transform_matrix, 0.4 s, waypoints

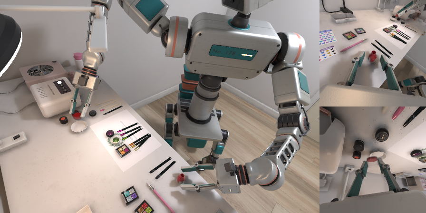R 396 -682 68, 62 -17 -77, 9 98 -15, 39. L 634 -177 36, -7 -86 -50, -100 9 0, 56. Camera 923 -325 633, -75 3 -66, -7 99 11
right matrix: -0.782 0.085 0.618 0.396 -0.028 0.985 -0.172 -0.682 -0.623 -0.152 -0.767 0.068; gripper: 0.039
left matrix: -0.042 -0.996 -0.075 0.634 -0.499 0.086 -0.862 -0.177 0.866 0.001 -0.501 0.036; gripper: 0.056

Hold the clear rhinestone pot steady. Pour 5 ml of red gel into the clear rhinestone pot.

right matrix: -0.841 -0.209 0.499 0.401 -0.314 0.940 -0.136 -0.688 -0.440 -0.271 -0.856 0.072; gripper: 0.033
left matrix: -0.042 -0.996 -0.076 0.637 -0.499 0.087 -0.862 -0.139 0.866 0.001 -0.500 0.079
